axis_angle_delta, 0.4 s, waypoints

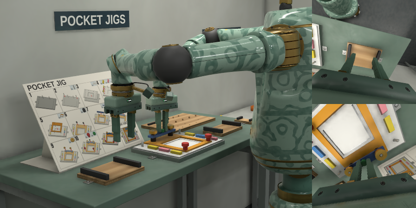R 486 -100 62, 1 0 -100, 64 77 1, 16. L 484 264 127, 0 0 -100, 35 94 0, 50. Base. Camera -40 1518 479, 31 -93 -19, -95 -32 -2

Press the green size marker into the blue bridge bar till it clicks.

right position: 0.1 -0.1 -0.6; rotation: -0.16 0.97 -0.17 0.5; gripper: 0.0
left position: 0.2 -0.1 -0.1; rotation: 0.14 0.99 -0.02 0.2
base: 0.1 -0.1 0.0
